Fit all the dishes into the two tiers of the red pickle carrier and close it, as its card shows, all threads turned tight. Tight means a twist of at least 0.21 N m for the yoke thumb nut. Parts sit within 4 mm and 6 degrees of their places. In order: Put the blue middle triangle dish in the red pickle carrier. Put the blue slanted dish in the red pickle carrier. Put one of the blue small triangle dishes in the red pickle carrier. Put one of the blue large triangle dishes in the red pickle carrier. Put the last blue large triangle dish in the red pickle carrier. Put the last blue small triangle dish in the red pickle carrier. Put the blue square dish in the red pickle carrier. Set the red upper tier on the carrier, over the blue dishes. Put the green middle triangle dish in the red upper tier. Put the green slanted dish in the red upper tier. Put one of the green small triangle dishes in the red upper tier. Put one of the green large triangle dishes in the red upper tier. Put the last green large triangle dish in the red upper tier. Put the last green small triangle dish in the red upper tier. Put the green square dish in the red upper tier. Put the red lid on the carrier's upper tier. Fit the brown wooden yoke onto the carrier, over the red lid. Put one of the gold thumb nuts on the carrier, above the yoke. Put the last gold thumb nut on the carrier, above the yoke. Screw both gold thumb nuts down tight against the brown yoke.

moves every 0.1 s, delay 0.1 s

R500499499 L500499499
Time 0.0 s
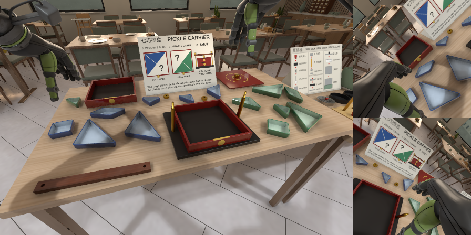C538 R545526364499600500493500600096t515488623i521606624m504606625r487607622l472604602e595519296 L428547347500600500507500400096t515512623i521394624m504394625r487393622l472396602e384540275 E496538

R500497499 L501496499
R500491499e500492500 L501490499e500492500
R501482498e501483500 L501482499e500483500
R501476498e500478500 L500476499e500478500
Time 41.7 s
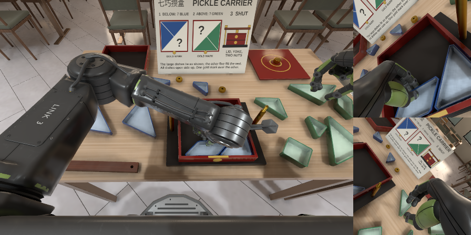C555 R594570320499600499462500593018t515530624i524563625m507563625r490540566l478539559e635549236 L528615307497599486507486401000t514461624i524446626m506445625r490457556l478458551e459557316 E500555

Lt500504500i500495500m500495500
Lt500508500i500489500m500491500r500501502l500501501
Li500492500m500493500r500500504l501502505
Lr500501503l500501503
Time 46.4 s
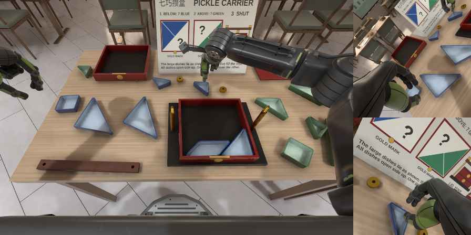C555 R531611381500600497510503599018t515530624i524563625m507563625r490540566l478539559e590556309 L411569320500600500462500407018t515470625i524436626m507436625r490460566l479461559e368549236 E500555

R500516499
R500508499
R501502499
hold
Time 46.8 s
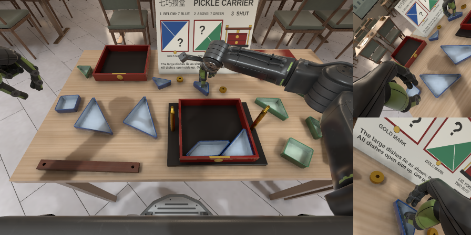C555 R530619381499600496511504599018t515530624i524563625m507563625r490540566l478539559e589560309 L411569320500600500462500407018t515470625i524436626m507436625r490460566l479461559e368549236 E500555

hold
Rt500505500i500496500m500495500
hold
Rt500505500i500496500m500495500
Rt500505500i500496500m500495500
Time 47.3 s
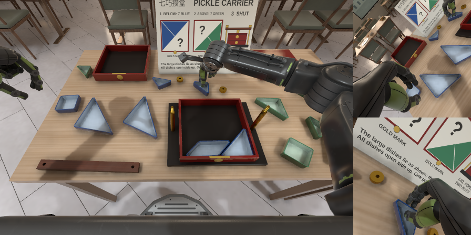C555 R530619381499600496511504599010t515534624i524560625m507559625r490540566l478539559e589560309 L411569320500600500462500407018t515470625i524436626m507436625r490460566l479461559e368549236 E500555

Rt500505500i500496500m500495500
Rt500505500i500496500m500494500
Rt500505500i500496501m500495500
Rt500500499i500496500m500499499
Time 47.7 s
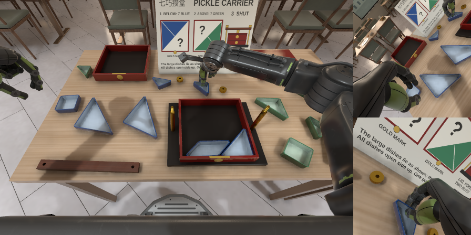C555 R530619381499600497511504599001t515538625i524555625m507554626r490540566l478539559e589560309 L411569320500600500462500407018t515470625i524436626m507436625r490460566l479461559e368549236 E500555

Rt500505498i499499499m499496498
Rt501512496i499497498m499494497r500500499l500500499
Rt502518494i498495497m499492496r500500497l501500497
Rt502518493i498493497m499491495
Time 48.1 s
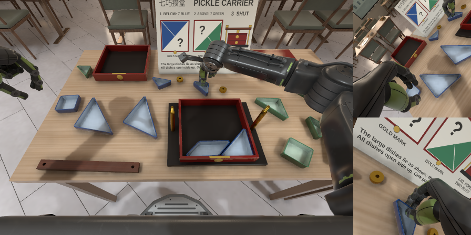C555 R530619381499600496511504599000t515539624i524554625m506553626r490540565l478539559e589560309 L411569320500600500462500407018t515470625i524436626m507436625r490460566l479461559e368549236 E500555

Rt502517494r500500497l501501497
Rm499491496r500500497
Rl500500498
R500498499r500500497l500500498
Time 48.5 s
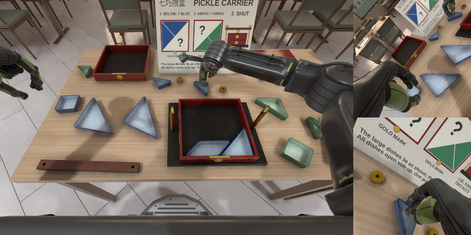C555 R530619381499600496511504599000t515540624i523554625m506553626r490540561l479540555e589560309 L411569320500600500462500407018t515470625i524436626m507436625r490460566l479461559e368549236 E500555

R500491498500499500500
R501480497500498500500t501517494r500501497l500501498
R501470490500496500500e511484496
R500465480500492500500e516479494
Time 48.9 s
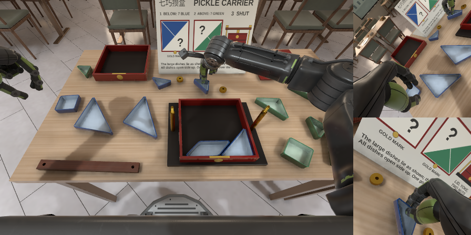C555 R530614380499600496509504600000t515540625i523554625m506553626r490541558l479541553e589558309 L411569320500600500462500407018t515470625i524436626m507436625r490460566l479461559e368549236 E500555

R501465469500487500500r500501498l500501498
R501471458499483500500
R500477451499481501500
R500485448499480501500r499502499
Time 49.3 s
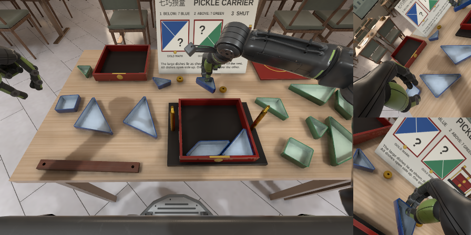C555 R530599365500600497488503599000t515540625i523554625m506553626r490542556l478542551e599551304 L411568320500600500462500407018t515470625i524436626m507436625r490460566l479461559e368549236 E500555

R500490446499479500500
R499494445499479500500e525497479
R499497444499478500500e523497478
R499501444499478500500e520499479
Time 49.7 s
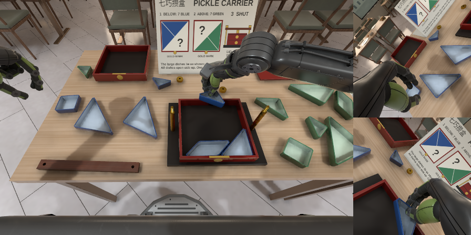C555 R530596342501600497458503591000t515540625i523554625m506553626r490543555l478542551e611550295 L411569320500600500462500407018t515470625i524436626m507436625r490460566l479461559e368549236 E500555

R499505449499480500500e518503481
R500506456499483501500e515504483
R500509466499486501500e511505486
R500512478499490500500e506507492
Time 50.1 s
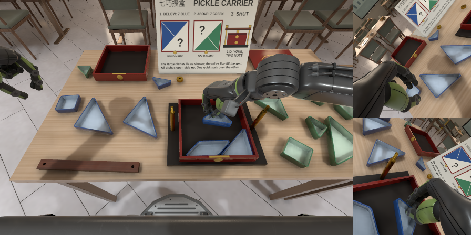C555 R529598322502600498434503575000t515540625i523554625m506553626r490543555l478542551e619550287 L411569320500600500462500407018t515470625i524436626m507436625r490460566l479461559e368549237 E500555

R500510488499494500500e503506496
R500505496e501500499
R501501499e499498500
Rt500517493
